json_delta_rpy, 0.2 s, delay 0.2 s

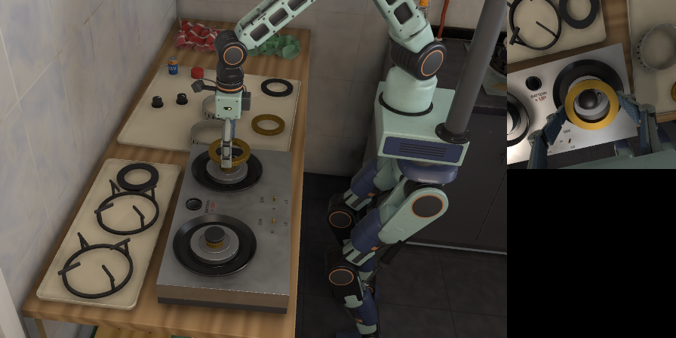R 486 248 952, -1 0 -100, 9 -100 0, 106. Base. Camera 302 1352 1785, 8 -78 -62, -99 -14 5

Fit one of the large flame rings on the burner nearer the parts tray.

{"arm": {"position": {"x": -0.3, "y": 0.2, "z": -4.4}, "grip": 0.71}}
